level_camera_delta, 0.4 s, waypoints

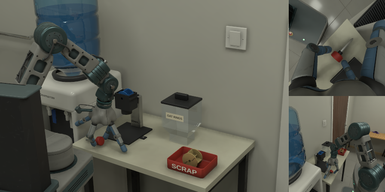R -209 850 1717, -17 98 12, 58 0 81, 49, tips 0 -34 157, 124 0 138, 0 34 157, -124 0 138. Camera 1659, -1 36 93, 100 4 0

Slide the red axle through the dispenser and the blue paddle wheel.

R500500500500500500487t500507500i501500500m500492500r500500500
